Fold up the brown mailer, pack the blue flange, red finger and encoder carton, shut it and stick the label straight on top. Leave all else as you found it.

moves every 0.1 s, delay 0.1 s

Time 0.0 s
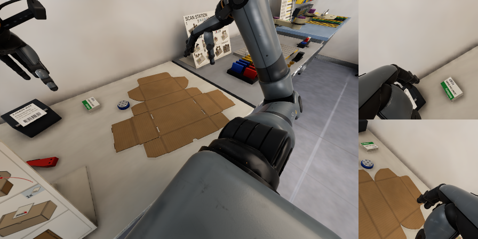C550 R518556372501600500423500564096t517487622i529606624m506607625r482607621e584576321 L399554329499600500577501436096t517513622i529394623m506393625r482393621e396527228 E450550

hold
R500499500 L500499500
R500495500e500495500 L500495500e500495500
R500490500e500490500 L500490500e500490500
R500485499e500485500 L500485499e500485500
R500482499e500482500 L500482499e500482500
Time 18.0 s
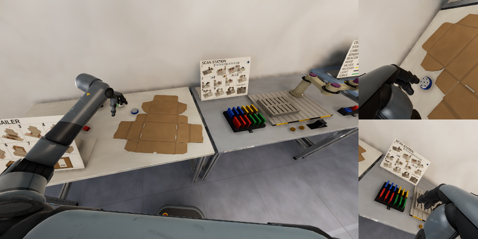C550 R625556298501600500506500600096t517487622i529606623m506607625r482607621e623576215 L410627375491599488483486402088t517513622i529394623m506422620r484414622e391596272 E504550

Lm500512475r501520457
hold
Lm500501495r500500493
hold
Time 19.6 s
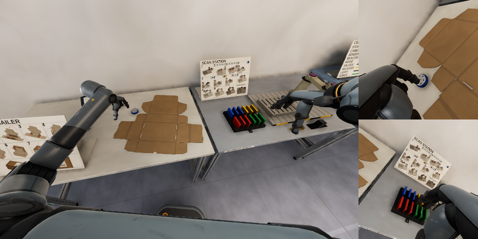C550 R590587321503600495503505600096t517487622i529606623m506607625r482607621e625566220 L411635375491599487483486402071t517513622i529395624m506456575r487460567e392599271 E504550

R471525520 L500507501
R482515512501499500500 L500505500
R486510508 L500502499
R492508506e495474511 L501501499
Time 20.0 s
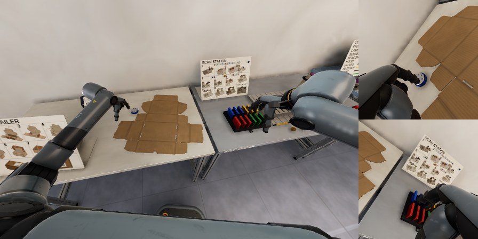C550 R578598329504600493501507600096t517487622i529606623m506607625r482607621e626547230 L411638375491599487483486402071t517513622i529395624m506456575r487460567e392599270 E504550

R492508507 L500502499
R488510509500500500500 L500503500
R485511510 L500503501
R478520515499499500500 L501505501
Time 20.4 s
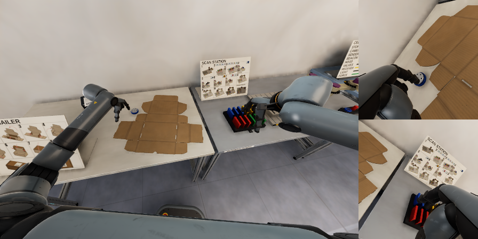C550 R574602332504600493502507600096t517487622i529606623m506607625r482607621e626546237 L411639375491599488483486402071t517513622i529395624m506456575r487460567e393600271 E504550

R468529521499499499500 L500507500
R461534525499498499500 L499509499
R460534526499498499500 L499510500
R460534524499499499500 L500509500
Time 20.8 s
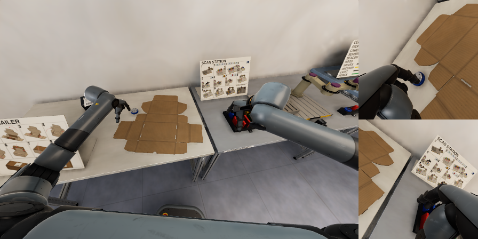C550 R561614340504600492500508600096t517487622i529606623m506607625r482607621e622571254 L410642375491599488483486402071t517513622i529395624m506456575r487460567e393601270 E504550

R461534523499499499500 L500508500
R463534524499499499500 L500508499
R463534525499499500500 L500509499
R463535525499499500500 L500509500
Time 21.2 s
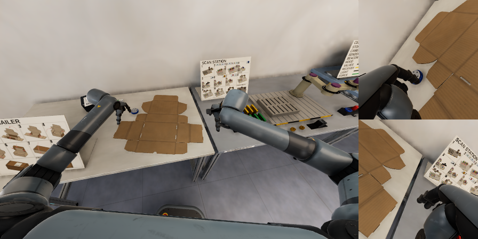C550 R544628351506599489498511599096t517487622i529606623m506607625r482607621e609586271 L411646375491599488483486402071t517513622i529395624m506456575r487460567e393602270 E504550

R463535525 L500509500
R464534524500499500500e464513524 L500509500
R466533523499499500500e463509522 L500508500500499500500
R474526519 L500506500
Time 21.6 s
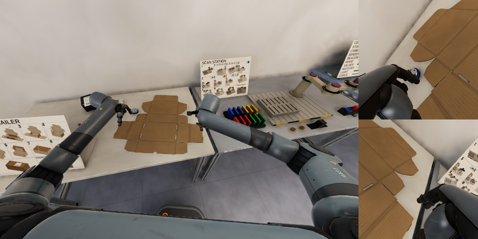C550 R528643362507599487496513599096t517487622i529606623m506607625r482607621e593593283 L411650375491599487483486402071t517513622i529395624m506456575r487460567e394603269 E504550

R482518513 L501504500
R492510507
R500503503501500500500
R502500500
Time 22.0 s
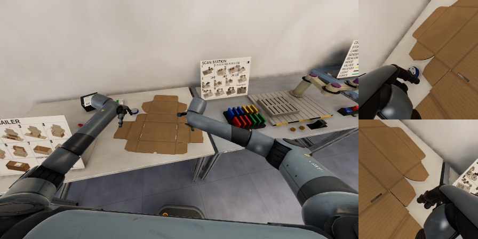C550 R519652368508599486496514599096t517487622i529606623m506607625r482607621e583596288 L411652375491599487484486402071t517513622i529395624m506456575r487460567e395604269 E504550

L500500500
hold
hold
R501500500
